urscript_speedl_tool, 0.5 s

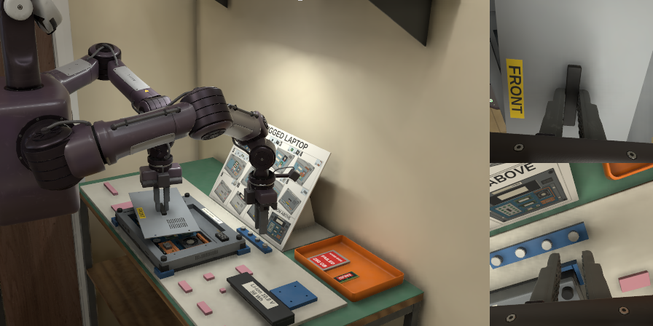R 53 704 1350, 0 100 0, 30 0 -95, 23. L -226 697 1455, 0 100 0, 95 0 32, 13. Base. Camera 1564, 1 36 93, 100 -1 0

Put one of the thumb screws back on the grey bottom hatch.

speedl(in_tool([0.019, 0.011, 0.050, 0.01, 0.00, -0.11]), a=5) # right
rq_move(203) # right
speedl(in_tool([-0.100, 0.003, 0.022, 0.00, -0.01, -0.39]), a=5) # left
rq_move(255) # left
set_base([0.000, 0.000, 0.000])
